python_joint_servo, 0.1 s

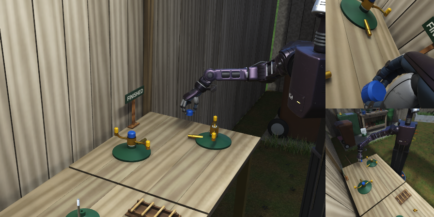R joints -19 61 19 85 79 -52 -26, 391 -501 108, 0 0 -100, 99 11 0, 27, tips 13 20 104, 20 59 105, 5 59 105, -8 36 47, -18 35 42. Torso joints 789. Base. Camera 780 1234 849, -14 -91 -38, -99 13 3
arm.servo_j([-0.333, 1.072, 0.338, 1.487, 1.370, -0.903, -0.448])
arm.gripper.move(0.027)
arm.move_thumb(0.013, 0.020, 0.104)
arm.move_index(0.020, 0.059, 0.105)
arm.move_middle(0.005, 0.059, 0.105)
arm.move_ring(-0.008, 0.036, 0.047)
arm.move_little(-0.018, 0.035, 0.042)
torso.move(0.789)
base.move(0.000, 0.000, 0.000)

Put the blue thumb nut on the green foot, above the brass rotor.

arm.servo_j([-0.392, 1.072, 0.396, 1.525, 1.479, -0.963, -0.631])
arm.gripper.move(0.012)
arm.move_thumb(0.014, 0.038, 0.100)
arm.move_index(0.018, 0.049, 0.102)
arm.move_middle(0.005, 0.052, 0.103)
arm.move_ring(-0.009, 0.035, 0.047)
arm.move_little(-0.018, 0.035, 0.043)
